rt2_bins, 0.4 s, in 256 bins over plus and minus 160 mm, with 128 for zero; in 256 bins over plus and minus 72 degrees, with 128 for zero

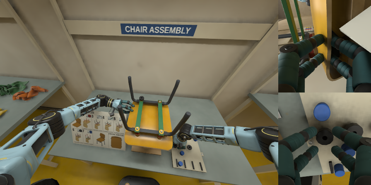R 382 -242 756, -1 0 -100, -20 -98 0, 22, tips 19 -19 131, 19 19 131, -19 19 131, -19 -19 131. L 512 88 979, -11 -98 -17, 10 16 -98, 1, tips 18 10 130, 19 -7 130, -19 -7 131, -19 11 130. Base. Camera 137 7 1503, 72 6 -70, 8 -100 0

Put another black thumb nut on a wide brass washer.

0 128 128 121 128 128 128 204 128 128 128 128 128 128 128 128 128 128 128 128 128 128 128 128 128 128 255 128 128 128 128 128 128 128 128 128 128 128 128 128 128 128
